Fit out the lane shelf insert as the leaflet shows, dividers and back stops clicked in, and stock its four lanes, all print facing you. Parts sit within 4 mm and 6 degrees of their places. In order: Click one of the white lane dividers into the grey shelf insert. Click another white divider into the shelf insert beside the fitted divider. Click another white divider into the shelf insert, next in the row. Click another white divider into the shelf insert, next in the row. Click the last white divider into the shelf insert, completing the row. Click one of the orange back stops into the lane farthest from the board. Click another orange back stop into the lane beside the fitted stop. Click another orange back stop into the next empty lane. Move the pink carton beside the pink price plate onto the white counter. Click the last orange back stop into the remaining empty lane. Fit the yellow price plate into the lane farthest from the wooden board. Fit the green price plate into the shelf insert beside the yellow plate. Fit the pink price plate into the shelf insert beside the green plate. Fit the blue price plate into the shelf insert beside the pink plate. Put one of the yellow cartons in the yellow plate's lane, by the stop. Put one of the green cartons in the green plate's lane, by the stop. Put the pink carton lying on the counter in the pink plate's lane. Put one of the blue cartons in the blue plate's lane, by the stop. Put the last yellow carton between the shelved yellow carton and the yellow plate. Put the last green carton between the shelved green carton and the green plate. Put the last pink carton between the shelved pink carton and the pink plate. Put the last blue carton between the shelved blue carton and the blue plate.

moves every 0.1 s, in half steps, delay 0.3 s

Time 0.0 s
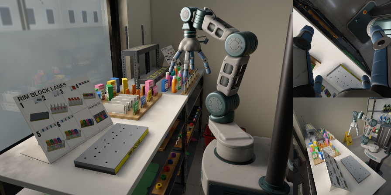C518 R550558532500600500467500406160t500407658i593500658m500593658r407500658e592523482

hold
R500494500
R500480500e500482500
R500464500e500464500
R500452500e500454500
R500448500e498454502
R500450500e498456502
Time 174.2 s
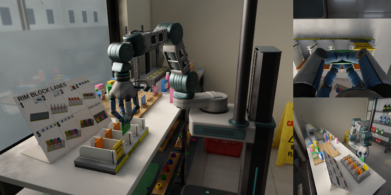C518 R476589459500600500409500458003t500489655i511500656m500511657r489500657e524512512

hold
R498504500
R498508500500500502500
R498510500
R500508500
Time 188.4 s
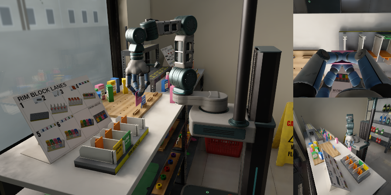C518 R487578506500600500409500458003t500490657i510500657m500512657r488500656e546505550

R486536414
R490546437
R493546467i462499467m499463471r538499469
R497538490
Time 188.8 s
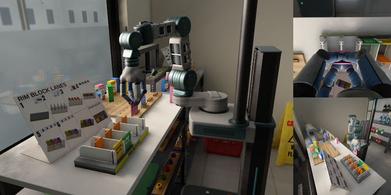C518 R483581486500600500409501458003t500490657i510500657m500512657r488500656e536506535

R500520500
R500506502i462499467m499463471r538499469
Ri462499467m499463471r538499469
Ri462499467m499463471r538499469
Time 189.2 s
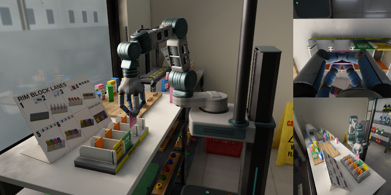C518 R482590477500600500409500458003t500490657i510500657m500512657r488500656e531507527

Ri462499466m499463471r538499469
R500502500502500498500i462499466m499463471r538499469
R500504500i462499466m499463471r538499469
R500506500502502496500i462499466m499463471r538499469
R500508500502502496500i462499466m499463471r538499469
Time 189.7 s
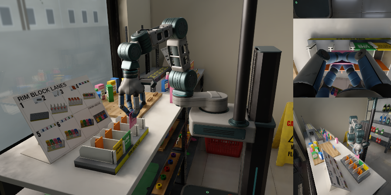C518 R482591478500600500409500458003t500490657i510500657m500512657r488500656e531507527

R500510500i462499466m499463471r538498469
R500510500i462499466m499463471r538498469
R500510500i462498466m499463471r538498469
R500510500i462498466m499463471r538498469
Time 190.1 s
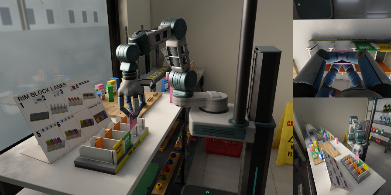C518 R482592478502600502409503459003t500490657i510500657m500512657r488500656e530508526

R500510500i462498466m499463471r538498469
R500508502i462498466m499463471r538498469
R500506502i462498466m499463471r538498469
R500504500i461498466m499463471r538498469
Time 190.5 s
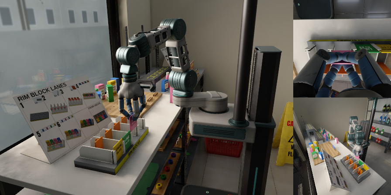C518 R482594477503600502409503459003t500490657i510500657m500512657r488500656e529508525

Ri461498466m499463471r538498469
Ri461498466m498463471r538498469
Ri461498466m498463471r538498469
R500500500i461498466m498463471r538498469
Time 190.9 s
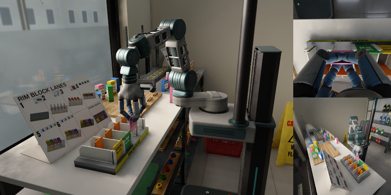C518 R482596478503600502409503459003t500490657i510500657m500512657r488500656e529508525

R500510500i461498466m498463471r538498469
R500520500i461498466m498463471r538498469
R500532500i461498466m498463471r538498469
R500540500i461498465m498463471r538498468
R500542500i461498465m498463471r538498468
R500534500500500500500i461498465m498463471r538498468
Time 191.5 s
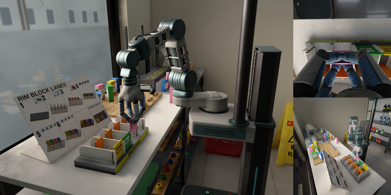C518 R482599478503600502409503459003t500490657i510500657m500512657r488500656e528508524

R500524500i461498466m498463472r538498469
R500516500i461498466m498463472r538498469
R500508500i461498465m498463471r538498468
Ri461498465m498463471r538498468
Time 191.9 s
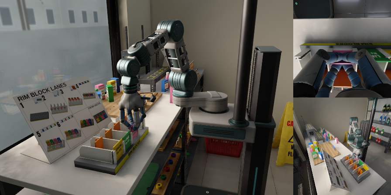C518 R482606478503600502409503459003t500490657i510500657m500512657r488500656e526510522

Rt499527481i461498465m498463472r538498469
Rt499527481i461498465m498463472r538498469
Rt499527481i461498465m498463472r538498469
Rt500516491i476499483m499478486r523499485
Rt500502499i498500499m500498499r502500499
Rt500498500i502500500m500502500r498500500
Rt500496500i504500500m500504500r496500500
Rt500490500i509500500m500509500r491500500
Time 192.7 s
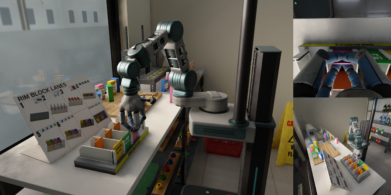C518 R482608478503600502409503459003t500490657i510500657m500512657r488500657e525510522

Rt500489500i510500500m500511500r489500500
Rm500508500r492500500
Rt500497500i504500500m500502500r498500500
Rt500501500i501500500r501500500
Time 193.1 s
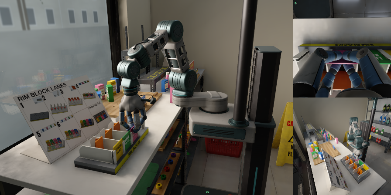C518 R482608478503600502409503459014t500484658i516500657m500517657r483500657e525510522

Rt500501500
hold
hold
R500492500
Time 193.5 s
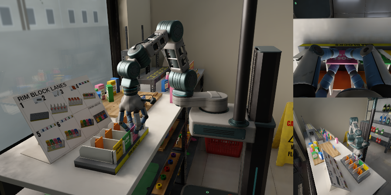C518 R482608478503600502409503459028t500477658i523500657m500523657r476500657e525510522

R500476500
R500458502
R501442508
R502438526
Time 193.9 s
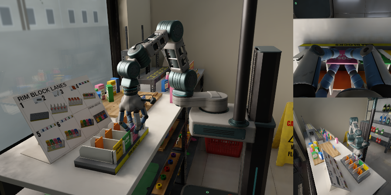C518 R482608478503600502409503459027t500477658i523500657m500523657r477500657e526510522

R503442557
R504450583
R507462599
R508472607
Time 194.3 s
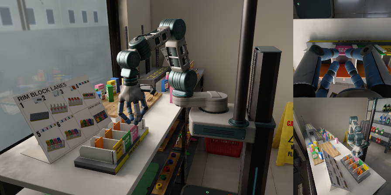C518 R482597480502600502409503459027t500477658i523500657m500523657r477500657e529508526

R508478611500500500500
R509482613
R509484613
R508488611
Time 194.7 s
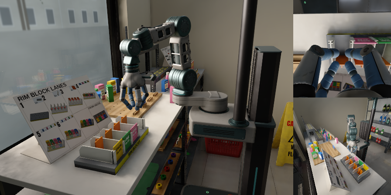C518 R483588500502600501409503459027t500477658i523500657m500523657r477500657e538505541

R507490613502500500500
R507492613
R509496613500500502500
R508500611
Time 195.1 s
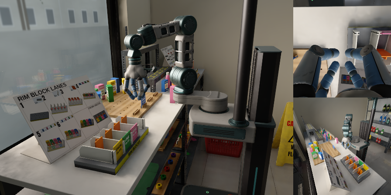C518 R485585524502600501409502458027t500477658i523500657m500523657r477500657e547505554

R508506611
R508510611
R510516611500498500500e511500531
R510520611
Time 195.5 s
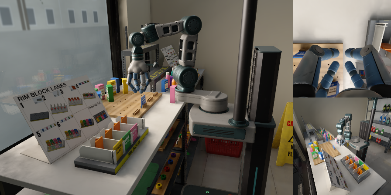C518 R487584548501600500409501458027t500477658i523500657m500523657r477500657e556505562

R508526611
R507536599
R507546579502502502500
R505550555
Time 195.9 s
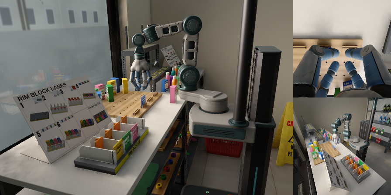C518 R489587572501600500410501457027t500477658i523500657m500523657r477500657e558505568

R502546526
R499532508
R500516500
hold
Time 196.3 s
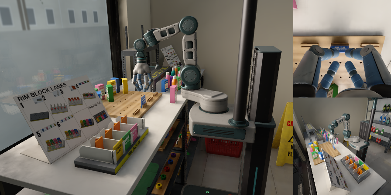C518 R490596589500600500409500458027t500477658i523500657m500523657r477500657e555505573

hold
hold
hold
R500510502500498500500
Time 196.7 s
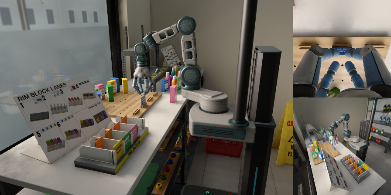C518 R490601590500600500409500458027t500477658i523500657m500523657r477500657e553505574

R500522502
R500534502500498500500
R500540500500498500500
R500536500
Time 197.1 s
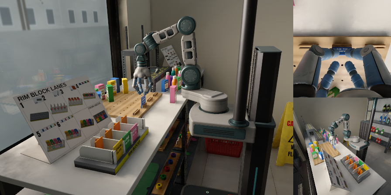C518 R490601590500600500409500458027t500477658i523500657m500523657r477500657e553505574

R500526500
R500514500
hold
hold
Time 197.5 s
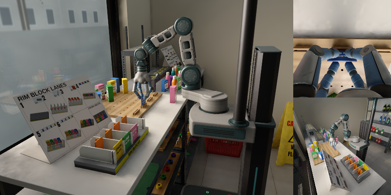C518 R490609591500600500410500456027t500477658i523500657m500523657r477500657e549506575

hold
Rt500505500i496500501m500496501r504500501
Ri496500501
Rt500506500i495500500m500496500r505500500
Rt500506500i494500500m500494500r506500500
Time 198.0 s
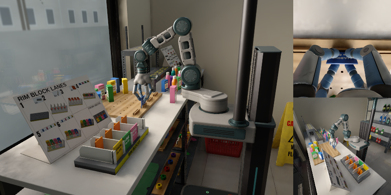C518 R490611591500600500410500456026t500478658i523500657m500523657r477500657e548506575

Rt500506500i494500500m500494500r506500500
Rt500506500i494500500m500495500r505500500
Rt500501500i494500500m500499500
Rt500500499i493500499r501500499
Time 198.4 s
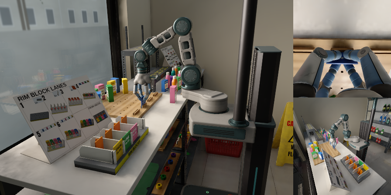C518 R490611591500600500410500456013t500485658i516500658m500517658r483500658e548506575

Rt500512493i484500490m500482490r517500490
Rt500523486i470500478m500467478r532500478
Rt500529480i461500466m500458467r541500467
Rm500460468
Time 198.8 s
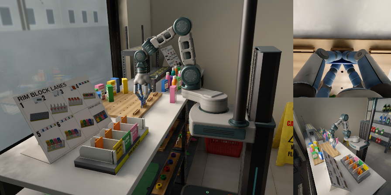C518 R490611591500600500410500456010t500487658i512500659m500516658r485500658e548506575

Rr539500469
R500496500i462500468
R500484500
R500468498
R501452490
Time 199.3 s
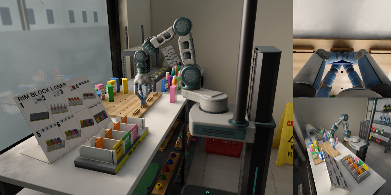C518 R490611591500600500410500456003t500490656i510500657m500512657r488500657e548506575

R500442478
R499438452
R499440428
R498448409
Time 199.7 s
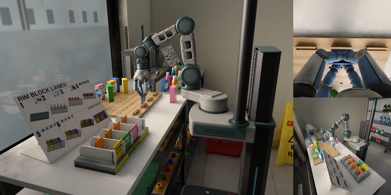C518 R490605590500600500410500456003t500490656i510500657m500512657r488500657e552506574

R499456401
R499462400
R500466398
R498468395
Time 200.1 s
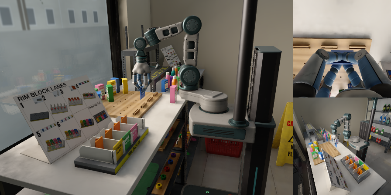C518 R490591573500600501410500456003t500490656i510500657m500512657r488500657e558505569

R498472395
R498474395
R498478395
R498482393498502500500
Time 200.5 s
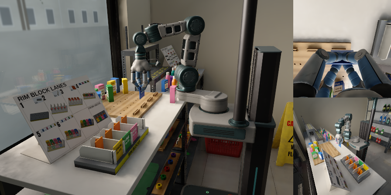C518 R489583551500600501410500456003t500490656i510500657m500512657r488500657e560506564

R498488393e464496473
R498494393
R498502393
R498514393t500526482i462499467
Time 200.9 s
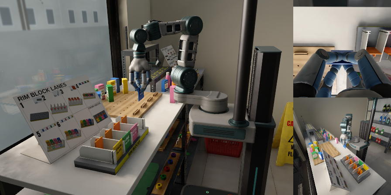C518 R489579529500600501410500457003t500490656i510500657m500512657r488500657e555506559

R497524399500500500500
R497536421
R497544443
R501544470
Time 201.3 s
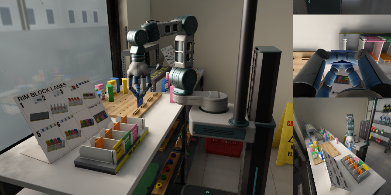C518 R489580506500600501410501457003t500490656i510500657m500512657r488500657e547505550

R501536490
R500520498
hold
hold
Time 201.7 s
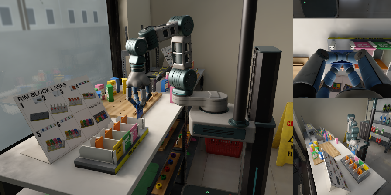C518 R488588496500600501410501457003t500490656i510500657m500512657r488500657e540505541

R500500502
hold
hold
R500504500i461499466r538499469
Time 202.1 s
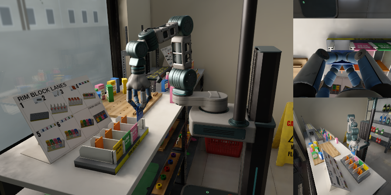C518 R488591495500600501410500457003t500490656i510500657m500512657r488500656e540505541

R500508500502500500500
R500510500i461499466r538499469
R500510500i461499466r538499469
R500510500i461499466r538499469
R500510500i461499466m499462469r538499470
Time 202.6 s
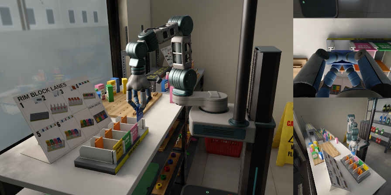C518 R488591496500600501410500457003t500490656i510500657m500512657r488500656e540505541

R500510500i461499466m499462469r538499470
R500510500i461499466m499462469r538499470
R500510500i461499466m499462469r538499470
R500508500i461499466m499462469r538499470
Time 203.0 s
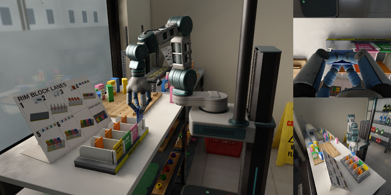C518 R488594495500600501410501457003t500490656i510500657m500512657r488500656e539505540

Ri461499466m499462469r538499470
Ri461499466m499462469r538499470
Ri461499466m499462469r538499470
Ri461499466m499462469r538498470
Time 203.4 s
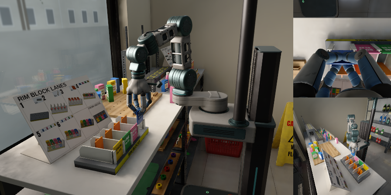C518 R488596495500600501410501457003t500490656i510500657m500512657r488500657e538505540

Ri461499466m499462469r538498470
R500508502i461498466m499462469r538498470
R500520502i461498466m499462469r538498470
R500534500t500526483i461498466m499462469r538498470
R500540500i461498466m499462469r538498470
R500540500i461498466m499462469r538498470
R500534500i461498466m499462469r538498470
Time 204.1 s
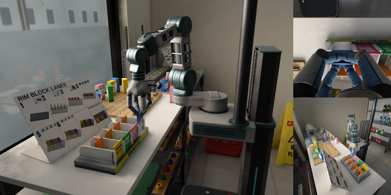C518 R488598496500600501410501457003t500490656i510500657m500512657r488500657e538505539

R500526500i461498466m499462469r538498470
R500516500i461498466m499462469r538498470
R500508500i461498466m499462469r538498470
Ri461498466m499462469r538498470
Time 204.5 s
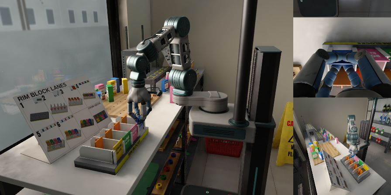C518 R488606496500600502410501457003t500490657i510500657m500512657r488500657e535506537

Ri461498466m499462469r538498470
Ri461498465m499462469r538498470
Ri461498465m499462469r538498470
Rt500515491i476499483m499477485r523499485
